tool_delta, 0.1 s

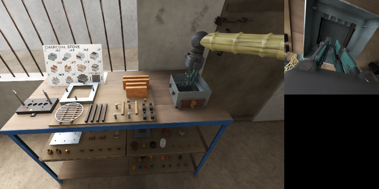R 289 456 696, 0 100 0, 100 0 6, 16. Base. Head -9 39. Camera 619, 0 64 77, 100 0 0

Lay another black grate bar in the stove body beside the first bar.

R486433485500500500500 B500500500 E501500
